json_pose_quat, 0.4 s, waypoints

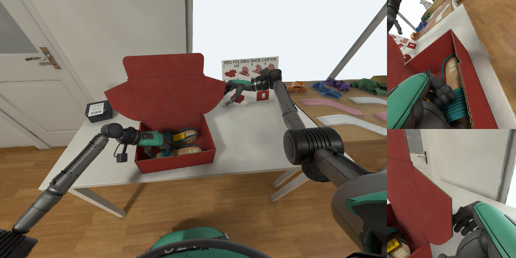R 631 -246 990, -16 66 -73, 88 44 20, 47, tips 15 16 124, 21 78 125, 4 78 125, -12 78 122, -27 80 109. L 450 76 854, 3 -12 -99, -20 97 -12, 45, tips 15 -16 124, 21 -76 125, 4 -77 125, -13 -78 122, -28 -80 109. Base. Head -9 43. Camera 111 -12 1352, 68 -11 -73, -15 -99 1
{"right": {"position": [0.631, -0.246, 0.990], "rotation": [0.252, -0.459, -0.809, -0.267], "gripper": 0.047, "thumb": [0.015, 0.016, 0.124], "index": [0.021, 0.078, 0.125], "middle": [0.004, 0.078, 0.125], "ring": [-0.012, 0.078, 0.122], "little": [-0.027, 0.080, 0.109]}, "left": {"position": [0.450, 0.076, 0.854], "rotation": [0.010, -0.101, 0.993, -0.061], "gripper": 0.045, "thumb": [0.015, -0.016, 0.124], "index": [0.021, -0.076, 0.125], "middle": [0.004, -0.077, 0.125], "ring": [-0.013, -0.078, 0.122], "little": [-0.028, -0.080, 0.109]}, "base": [0.000, 0.000, 0.000], "head": [-0.153, 0.743]}

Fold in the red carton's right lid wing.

{"right": {"position": [0.624, -0.246, 0.988], "rotation": [0.252, -0.459, -0.809, -0.266], "gripper": 0.046, "index": [0.021, 0.077, 0.126], "ring": [-0.012, 0.078, 0.121]}, "left": {"position": [0.450, 0.077, 0.843], "rotation": [0.005, -0.102, 0.994, -0.047], "gripper": 0.047, "index": [0.022, -0.081, 0.126]}}
